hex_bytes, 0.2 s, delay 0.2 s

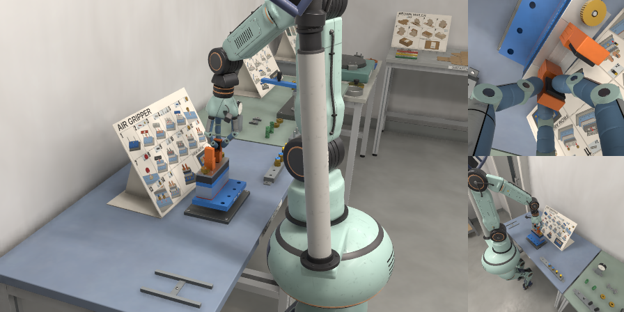R -24 576 1379, -5 100 3, -95 -5 31, 14, tips 0 -12 145, 13 8 146, -15 8 146. Base. Camera 768, 1 41 91, 100 -3 0

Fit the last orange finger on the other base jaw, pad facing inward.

7FF800806800800800FFF8007F480D81E8038117DF802817800800800
